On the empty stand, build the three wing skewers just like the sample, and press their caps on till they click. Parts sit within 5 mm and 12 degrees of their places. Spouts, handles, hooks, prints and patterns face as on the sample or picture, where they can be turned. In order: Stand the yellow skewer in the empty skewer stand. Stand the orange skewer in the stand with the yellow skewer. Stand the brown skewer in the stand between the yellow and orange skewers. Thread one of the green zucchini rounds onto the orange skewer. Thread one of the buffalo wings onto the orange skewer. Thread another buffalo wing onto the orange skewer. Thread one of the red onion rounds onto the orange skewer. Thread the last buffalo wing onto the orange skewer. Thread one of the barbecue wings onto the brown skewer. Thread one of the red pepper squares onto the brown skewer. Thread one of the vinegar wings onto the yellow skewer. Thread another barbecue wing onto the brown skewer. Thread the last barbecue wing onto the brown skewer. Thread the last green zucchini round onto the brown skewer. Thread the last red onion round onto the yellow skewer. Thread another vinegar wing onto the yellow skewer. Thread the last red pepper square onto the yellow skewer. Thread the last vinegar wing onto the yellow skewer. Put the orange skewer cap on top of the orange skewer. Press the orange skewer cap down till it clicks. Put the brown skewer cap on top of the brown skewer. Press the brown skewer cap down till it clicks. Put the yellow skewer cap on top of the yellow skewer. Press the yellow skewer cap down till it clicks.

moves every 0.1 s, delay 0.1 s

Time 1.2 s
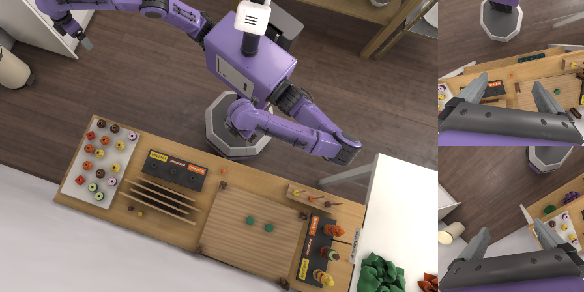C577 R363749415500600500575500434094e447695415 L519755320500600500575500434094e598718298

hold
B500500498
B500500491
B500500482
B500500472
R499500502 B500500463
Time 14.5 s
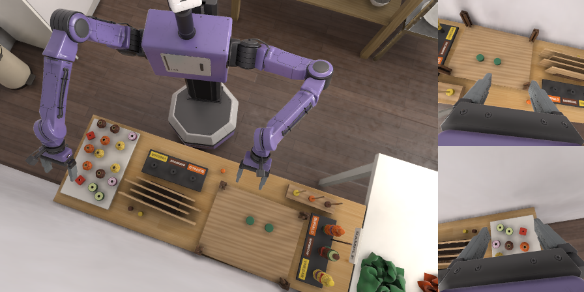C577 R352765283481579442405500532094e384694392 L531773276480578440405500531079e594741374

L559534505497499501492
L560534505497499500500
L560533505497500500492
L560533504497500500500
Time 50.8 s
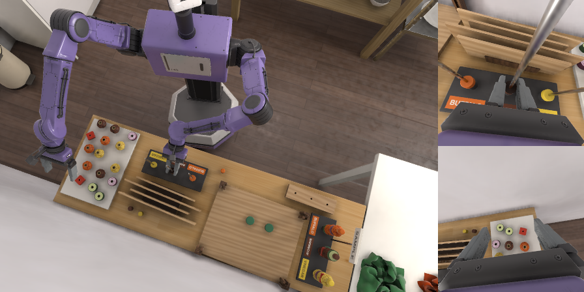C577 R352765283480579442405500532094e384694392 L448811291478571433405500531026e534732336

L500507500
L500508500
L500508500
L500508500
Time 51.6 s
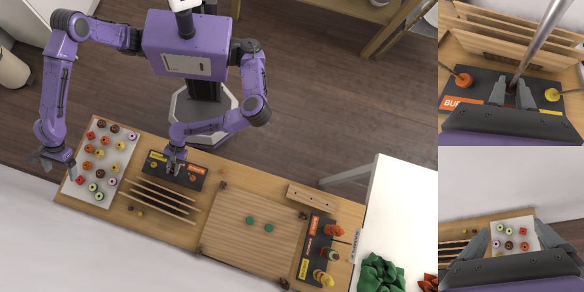C577 R352765283480579442405500532094e384694392 L448815291478570433405500531026e533735336

hold
hold
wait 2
L501500500500500500513
hold
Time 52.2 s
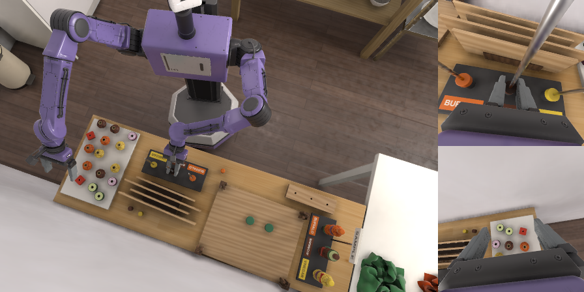C577 R352765283480579442405500532094e384694392 L448815291478571433405500531026e533735336

hold
hold
L501496503
L504487511
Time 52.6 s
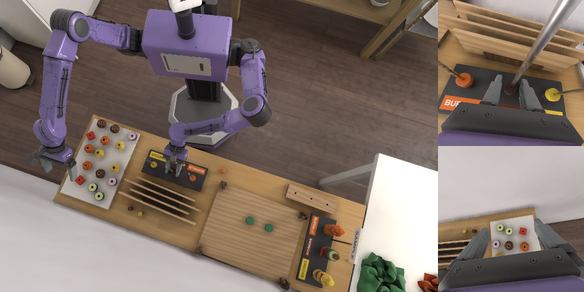C577 R352765283480579442405500532094e384694392 L448815291478571433405500531039e533735336

L510476518
L520465525
R501503500 L532459525
R502514498e496504495 L545459519501497500500
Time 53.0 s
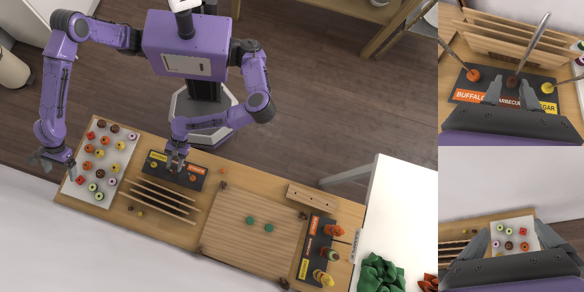C577 R352765283481579442405500532094e384694392 L452807297478571433405500531039e537730337

R503526495500497500486e487509493 L555463511501495500500
R505538492499491500500e471516494 L561467505502494499500
R506546490497485500486e456525496 L563470501502495499500
R507554489496480500500e444536497 L564470500502495499500
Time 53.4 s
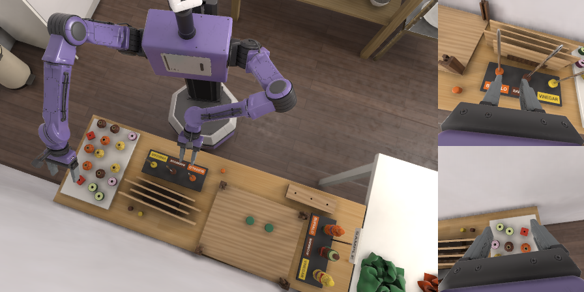C577 R353773281483579441404500527067e380697390 L469795301481571433404500527039e553723345

R509558489496477500484e438547498 L564470500501495499500
R510558489495476500500e437557498 L565470500501494500500
R509556489496478500497e445560498 L564471499501495500500
R506552490496483500500e459555495 L565471499502495500500
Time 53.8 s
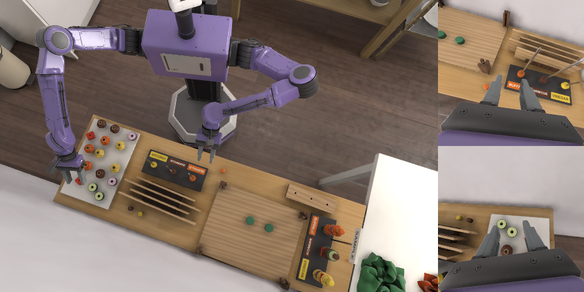C577 R356791278498576435400500503046e362709388 L489786301484572432403500522039e573722357

R504549490497489501500e474546490 L565471499502495499500
R504545491e486535487 L565471500502494499500
R504537493e493526487 L565471500502494499500
R503524496e497516491 L564471500502494499500e533545537
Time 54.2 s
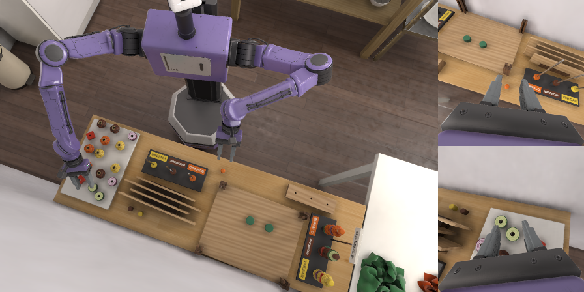C577 R357807274506575434400500490046e352725386 L509776301488573433401499517039e589729373

Re499508496 L560473500e527548531
L552475501501497499500e518543524
L540481502
L524489502
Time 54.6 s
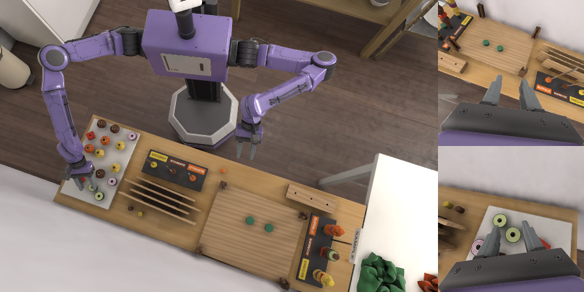C577 R358811274506574433400500490046e351729384 L527768301491574434401500513039e598744384

L512495500
hold
L501499499500499500500
hold
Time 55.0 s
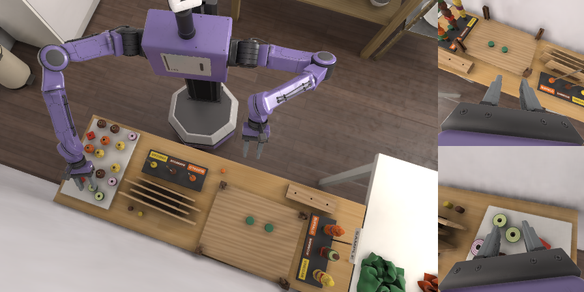C577 R358811274506574433400500490046e351729384 L531766301492574434401500513039e600749387

hold
hold
R500509499
R500518499e497512496
R500525499e496518493
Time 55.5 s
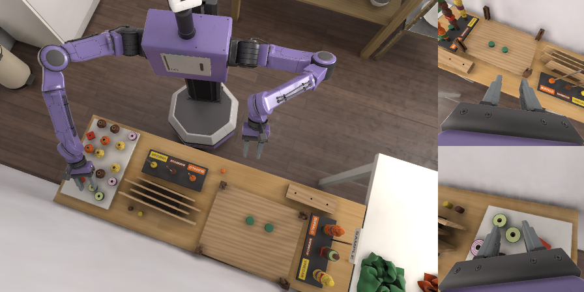C577 R358812274506574433400500490046e351729383 L531766301492574434401500512039e600748387

R500525499e495519495
R500518500e497513496
Re498507498
hold
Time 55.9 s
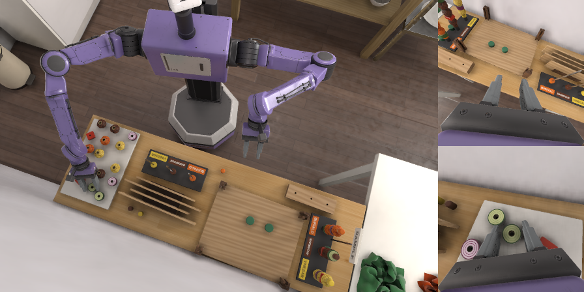C577 R358819273506574434400499490046e350734381 L531766301492574434401500512039e600748387

R500500500500500499497
R500500500500500499496
hold
R500500500500500500497
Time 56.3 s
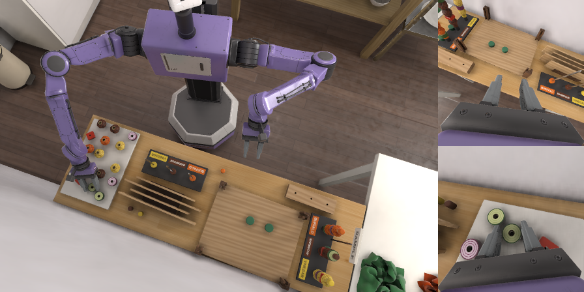C577 R358820273507574433400500490042e349735382 L531766301492574434401500512039e600748387

hold
R501500500500500500497
hold
R500500500
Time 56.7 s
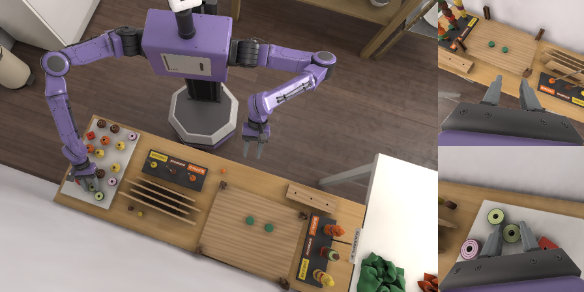C577 R358820273507574433400500490037e349735382 L531766301492574434401500512039e600748387

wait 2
R502487500e498497506
R507473501e498491510
R521460501500502500500e507473508
R537455503500504500500e521457501
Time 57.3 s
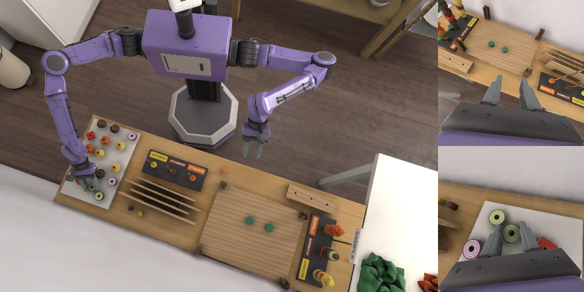C577 R358817273507574433400500490037e349735383 L531766301492574434401500512039e600748387

R551455504500506500500e536444494
R557458505500507501500e546441492
R559460506500508501500e551445493
R559462506500508500500e552451495
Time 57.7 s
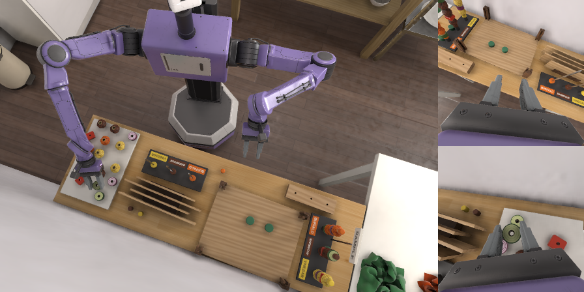C577 R372803274503574433400500495037e357720382 L531766301492574434401500512039e600748387

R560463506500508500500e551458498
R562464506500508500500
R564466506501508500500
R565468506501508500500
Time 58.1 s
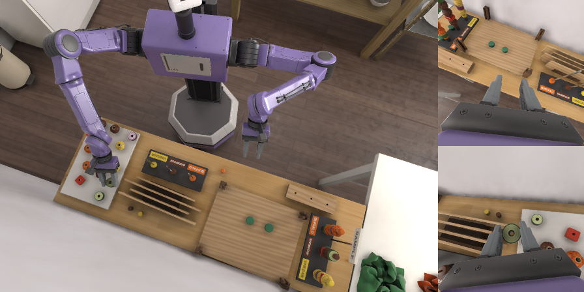C577 R391791276497574433400500504037e374705381 L531766301492574434401500512039e600748387

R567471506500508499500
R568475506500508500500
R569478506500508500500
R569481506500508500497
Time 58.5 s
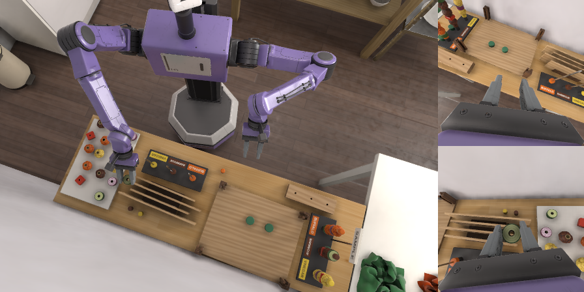C577 R412781278491574433401500513036e391697382 L531766301492574434401500512039e600748387

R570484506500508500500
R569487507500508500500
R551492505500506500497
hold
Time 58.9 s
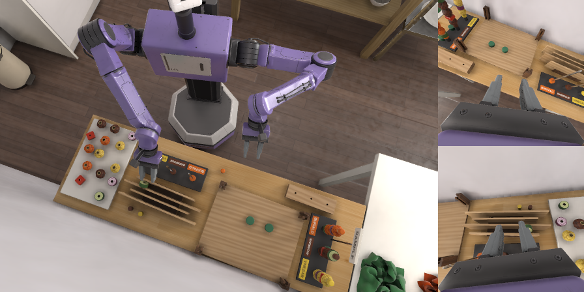C577 R434775280485574435402499522033e408695382 L531766301492574434401500512039e600748387

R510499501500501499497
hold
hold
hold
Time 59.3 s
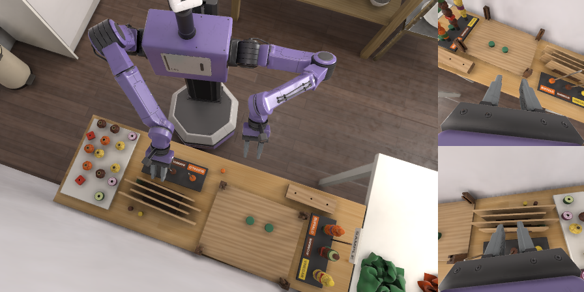C577 R441774281483574435403500525027e413695381 L531766301492574434401500512039e600748387

hold
R493506500501503498500
R486513500503508494500
R481517501506518487500
